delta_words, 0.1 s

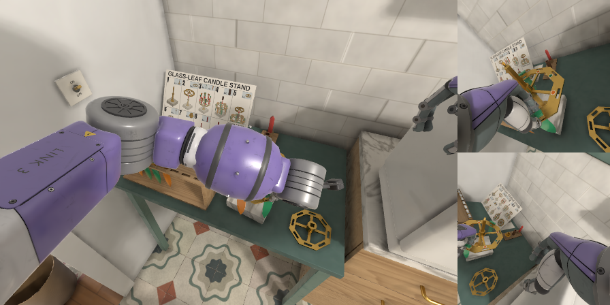R 355 227 267, -1 100 -1, -10 0 99, 41, tips 15 19 124, 24 75 125, 6 75 125, -10 40 66. L 111 473 312, 2 100 1, 25 1 -97, 7, tips 16 -35 125, 24 -57 126, 7 -58 125, -10 -44 56. Base. Camera 1400, 0 71 70, 100 0 0

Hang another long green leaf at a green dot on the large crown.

R right 0t500500500m500500500r500500500 L right 0 tipaway 0 close 7t502488497i499506498m500505498r500500500
